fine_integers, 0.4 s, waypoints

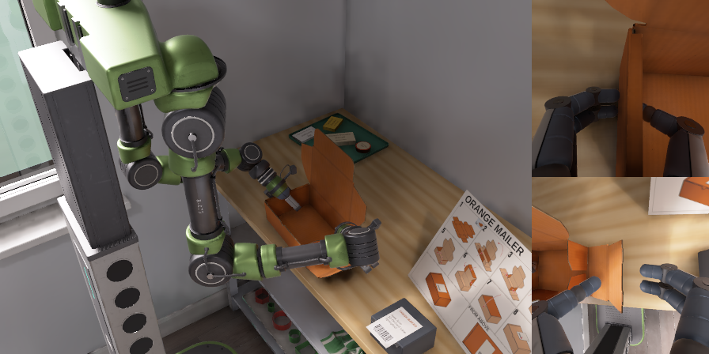R 466 -262 132, 43 25 -87, 4 -96 -26, 48, tips 0 -33 129, 12 32 131, -12 32 131. L 515 122 16, 55 -8 -83, -10 -99 3, 8, tips 0 16 129, 12 -9 130, -12 -10 130. Base. Camera -287 -1188 1296, 37 70 -60, 86 -51 -6
46615,-26201,13191,-28050,337,-6398,4769,0,-3287,12921,1151,3189,13064,-1152,3196,13052,51458,12214,1637,29498,-1398,8928,789,0,1554,12922,1151,-919,13003,-1151,-970,12975,0,0,0

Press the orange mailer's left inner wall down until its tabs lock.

46425,-29149,10367,-27520,162,-6300,4777,0,-3304,12950,1151,3164,13056,-1151,3184,13114,51448,12186,1304,29507,-1299,9525,506,0,1384,12807,1152,-788,12988,-1152,-899,12971,-1,-9,-1
